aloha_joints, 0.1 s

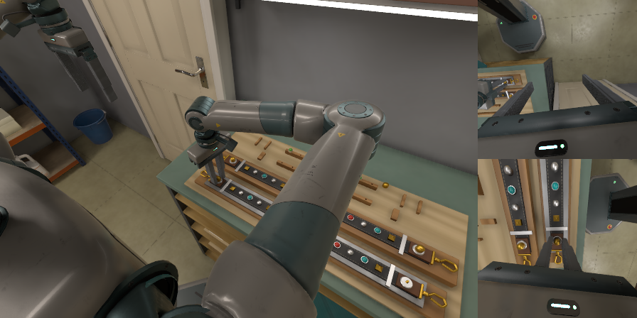R joints 88 10 -96 112 -95 84 -153, 458 57 61, 0 0 -100, -97 25 0, 23. L joints 119 73 -84 124 -63 112 -123, 401 398 333, 0 0 -100, 0 100 0, 128. Torso joints 712. Base. Camera 118 -285 666, 54 39 -74, 51 -86 -8
[2.069, 1.270, -1.465, 2.169, -1.095, 1.950, -2.143, 1.00, 1.530, 0.167, -1.683, 1.955, -1.653, 1.475, -2.667, 0.18, 0.712, 0.000, 0.000, 0.000]

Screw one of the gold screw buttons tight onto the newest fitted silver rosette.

[2.069, 1.270, -1.465, 2.169, -1.095, 1.950, -2.143, 1.00, 1.520, 0.168, -1.672, 1.957, -1.662, 1.488, -2.329, 0.00, 0.712, 0.000, 0.000, 0.000]
